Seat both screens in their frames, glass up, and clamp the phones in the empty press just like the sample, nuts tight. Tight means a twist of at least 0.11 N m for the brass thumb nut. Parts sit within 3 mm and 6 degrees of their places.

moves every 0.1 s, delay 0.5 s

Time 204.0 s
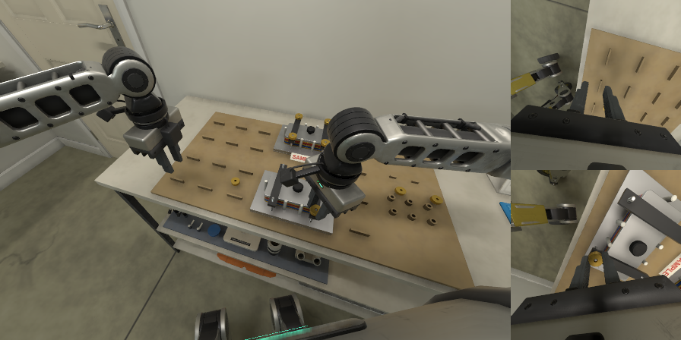C550 R537603303500600500471500596023e608551294 L453592328500600500531500595028e399542281 E490550

R499500501500556500500e499503500
R499500501500555500500
R499500501500555500500
R499500501500555500500
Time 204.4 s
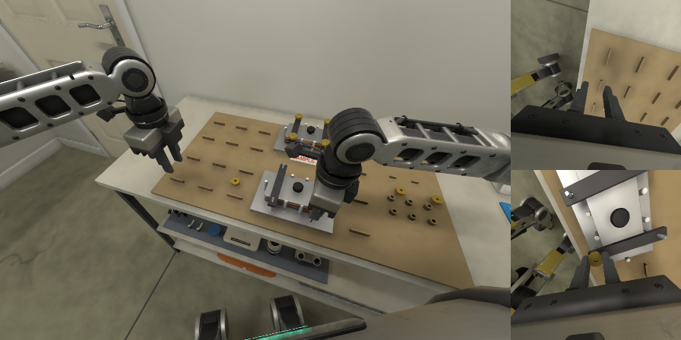C550 R537603303500600500552500585023e608554293 L453592328500600500531500595028e399542281 E490550

R500500501500556500500
R500500501500556500500
R500500501500555500500
R500501501500555500500e499503499
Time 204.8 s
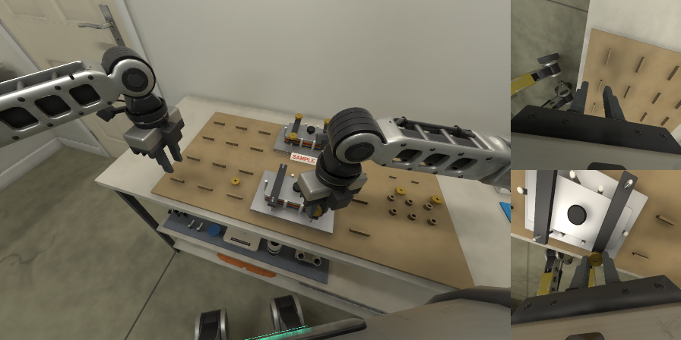C550 R537603303500600500598500517023e607556293 L453592328500600500531500595028e399542281 E490550

R500501501500552500500
R500500501500532500500
R500500501500511500515
R500500501500502500510
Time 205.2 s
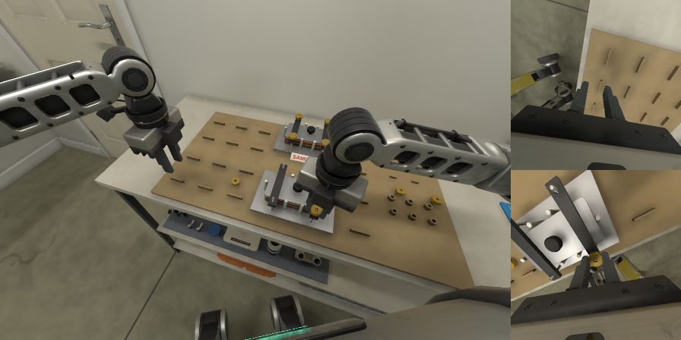C550 R537603303500600500584500446023e607559292 L453592328500600500531500595028e399541281 E490550

hold
hold
R500500500500495500500
R500500500500476500500
